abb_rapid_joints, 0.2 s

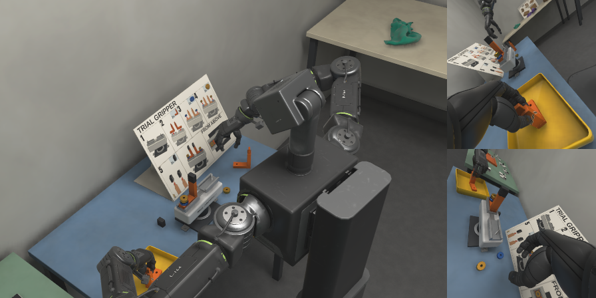R joints 113 61 -121 122 90 -38 5, 455 -158 947, 0 0 -100, 58 81 0, 34, tips 12 16 104, 20 63 105, 5 62 105, -9 34 55, -18 33 50. L joints 95 102 -124 124 112 -42 -62, 313 320 832, -1 -6 -100, -42 91 -5, 9, tips 13 -28 104, 20 -50 105, 5 -50 105, -8 -34 49, -18 -35 44. Torso joints 685. Base. Camera -456 753 2035, 55 -53 -65, -70 -71 -1
T_ROB_R: MoveAbsJ [113.0,61.4,-121.2,122.5,90.4,-38.2,4.9], vmax, fine, tool0;
T_ROB_R: g_MoveTo 33.9;
T_ROB_R: Set_thumb [12.3,15.9,104.3];
T_ROB_R: Set_index [19.6,62.7,105.4];
T_ROB_R: Set_middle [5.0,62.3,105.0];
T_ROB_R: Set_ring [-8.5,34.1,55.2];
T_ROB_R: Set_little [-18.3,33.0,49.7];
T_ROB_L: MoveAbsJ [95.2,101.5,-123.8,123.8,111.5,-42.1,-62.3], vmax, fine, tool0;
T_ROB_L: g_MoveTo 9.5;
T_ROB_L: Set_thumb [12.6,-27.6,104.4];
T_ROB_L: Set_index [20.1,-49.7,105.2];
T_ROB_L: Set_middle [5.3,-49.6,105.1];
T_ROB_L: Set_ring [-8.3,-34.3,48.6];
T_ROB_L: Set_little [-18.5,-35.3,43.6];
Set_torso [684.9];
Set_base [0.0,0.0,0.0];

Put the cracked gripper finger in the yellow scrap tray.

T_ROB_R: MoveAbsJ [112.9,61.5,-121.2,122.2,90.9,-38.4,4.3], vmax, fine, tool0;
T_ROB_R: g_MoveTo 33.6;
T_ROB_R: Set_thumb [12.4,16.5,104.3];
T_ROB_R: Set_middle [4.9,61.9,105.0];
T_ROB_R: Set_ring [-8.6,34.1,54.8];
T_ROB_R: Set_little [-17.7,32.2,49.1];
T_ROB_L: MoveAbsJ [95.2,101.5,-123.9,123.7,111.5,-42.1,-62.3], vmax, fine, tool0;
T_ROB_L: g_MoveTo 0.0;
T_ROB_L: Set_thumb [12.6,-32.6,102.9];
T_ROB_L: Set_index [19.4,-47.3,104.2];
T_ROB_L: Set_middle [4.9,-47.2,104.1];
T_ROB_L: Set_ring [-8.4,-35.3,47.4];
T_ROB_L: Set_little [-18.3,-35.4,43.3];
Set_base [0.1,0.1,0.0];
